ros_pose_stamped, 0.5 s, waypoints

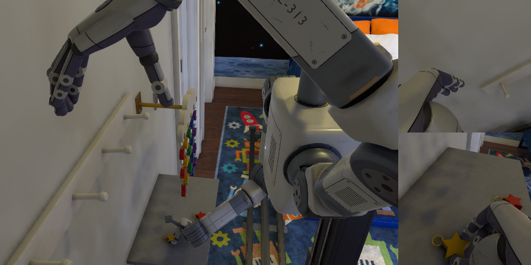R 413 -211 18, 49 -10 -87, -21 -98 0, 13, tips 15 26 125, 15 64 126, 7 44 74, -10 40 66, -21 39 59. L 413 368 921, 0 0 -100, -100 0 0, 96, tips 15 12 123, 21 -106 124, 4 -106 125, -13 -107 122, -28 -104 102. Base. Camera 310 763 1120, 1 -85 -53, -100 -1 0
right_pose: {position: {x: 0.4135, y: -0.2111, z: 0.0176}, orientation: {x: 0.961, y: -0.100, z: 0.257, w: 0.027}}
right_gripper: {position: 0.0134}
right_thumb: {thumb_x: 0.0150, thumb_y: 0.0256, thumb_z: 0.1246}
right_index: {index_x: 0.0150, index_y: 0.0641, index_z: 0.1260}
right_middle: {middle_x: 0.0066, middle_y: 0.0438, middle_z: 0.0743}
right_ring: {ring_x: -0.0099, ring_y: 0.0401, ring_z: 0.0659}
right_little: {little_x: -0.0211, little_y: 0.0388, little_z: 0.0593}
left_pose: {position: {x: 0.4128, y: 0.3685, z: 0.9214}, orientation: {x: -0.707, y: 0.707, z: -0.001, w: 0.000}}
left_gripper: {position: 0.0960}
left_thumb: {thumb_x: 0.0150, thumb_y: 0.0120, thumb_z: 0.1231}
left_index: {index_x: 0.0211, index_y: -0.1056, index_z: 0.1242}
left_middle: {middle_x: 0.0040, middle_y: -0.1062, middle_z: 0.1253}
left_ring: {ring_x: -0.0126, ring_y: -0.1069, ring_z: 0.1215}
left_little: {little_x: -0.0282, little_y: -0.1044, little_z: 0.1022}
base: {forward: 0.0000, left: 0.0000, turn_left: 0.000}

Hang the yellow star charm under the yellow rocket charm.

right_pose: {position: {x: 0.4125, y: -0.2108, z: 0.0201}, orientation: {x: 0.961, y: -0.099, z: 0.257, w: 0.027}}
right_gripper: {position: 0.0000}
right_thumb: {thumb_x: 0.0160, thumb_y: 0.0385, thumb_z: 0.1218}
right_index: {index_x: 0.0174, index_y: 0.0503, index_z: 0.1222}
right_middle: {middle_x: 0.0066, middle_y: 0.0438, middle_z: 0.0718}
right_ring: {ring_x: -0.0099, ring_y: 0.0401, ring_z: 0.0629}
right_little: {little_x: -0.0206, little_y: 0.0388, little_z: 0.0562}
left_pose: {position: {x: 0.4135, y: 0.3685, z: 0.9212}, orientation: {x: -0.708, y: 0.707, z: 0.000, w: 0.000}}
base: {forward: -0.0001, left: -0.0001, turn_left: 0.000}
